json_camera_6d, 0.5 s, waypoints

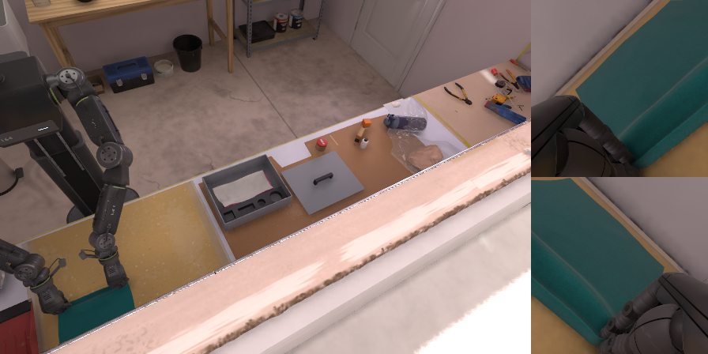R -707 456 1123, -3 56 83, 50 73 -48, 0, tips 14 33 106, 20 42 105, 3 37 105, -11 38 102, -24 40 92. L -552 398 1176, -10 59 80, -41 -76 50, 0, tips 13 -31 106, 15 -43 106, 2 -39 105, -11 -38 102, -24 -40 92. Base. Camera 1248, 7 -56 -83
{"right": {"position": [-0.707, 0.456, 1.123], "rotation": [0.868, -0.397, 0.298, 0.495, 0.727, -0.476], "gripper": 0.000, "thumb": [0.014, 0.033, 0.106], "index": [0.020, 0.042, 0.105], "middle": [0.003, 0.037, 0.105], "ring": [-0.011, 0.038, 0.102], "little": [-0.024, 0.040, 0.092]}, "left": {"position": [-0.552, 0.398, 1.176], "rotation": [-0.905, 0.283, -0.319, -0.414, -0.759, 0.502], "gripper": 0.000, "thumb": [0.013, -0.031, 0.106], "index": [0.015, -0.043, 0.106], "middle": [0.002, -0.039, 0.105], "ring": [-0.011, -0.038, 0.102], "little": [-0.024, -0.040, 0.092]}, "base": [0.000, 0.000, 0.000]}

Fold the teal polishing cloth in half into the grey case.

{"right": {"position": [-0.703, 0.449, 1.107], "rotation": [0.861, -0.406, 0.306, 0.508, 0.722, -0.469], "gripper": 0.000, "thumb": [0.015, 0.056, 0.097], "index": [0.016, 0.031, 0.101], "middle": [0.004, 0.033, 0.103], "ring": [-0.011, 0.039, 0.102], "little": [-0.024, 0.040, 0.092]}, "left": {"position": [-0.547, 0.393, 1.159], "rotation": [-0.904, 0.284, -0.318, -0.415, -0.760, 0.500], "gripper": 0.000, "thumb": [0.015, -0.052, 0.097], "index": [0.016, -0.030, 0.101], "middle": [0.004, -0.033, 0.102], "ring": [-0.011, -0.038, 0.102], "little": [-0.023, -0.041, 0.092]}, "base": [0.000, 0.000, 0.000]}
